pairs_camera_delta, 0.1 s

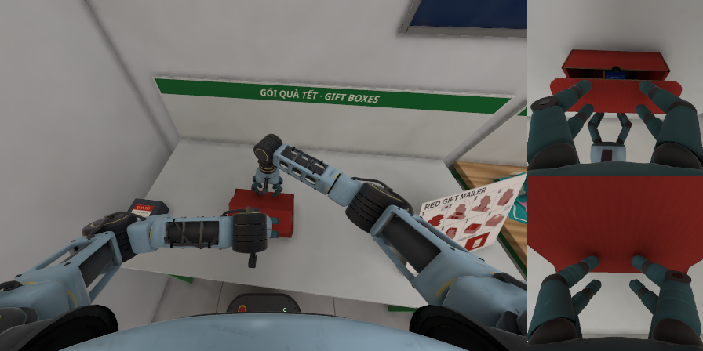R 14 57 691, 0 62 79, -99 -8 6, 40, tips 19 -28 131, 19 29 131, -19 28 131, -19 -28 131. L -16 155 548, 5 22 97, -100 -7 7, 60, tips 18 38 131, 19 -38 131, -19 -38 131, -19 38 131. Base. Head 0 52. Camera 711, 0 -61 -79

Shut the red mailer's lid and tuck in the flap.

R: position x=+1 y=+3 z=+0 rotation rx=+0.0 ry=+0.2 rz=-0.3 grip=-1 thumb thumb_x=+0 thumb_y=+0 thumb_z=+0 index index_x=+0 index_y=-1 index_z=+0 middle middle_x=+0 middle_y=+0 middle_z=+0 ring ring_x=+0 ring_y=+0 ring_z=+0 | L: position x=+0 y=+7 z=+8 grip=-1 thumb thumb_x=+0 thumb_y=-1 thumb_z=+0 index index_x=+0 index_y=+0 index_z=+0 middle middle_x=+0 middle_y=+0 middle_z=+0 | base forward=+0 left=+0 turn_left=+0.0 | head pan=-0.1 tilt=+0.0
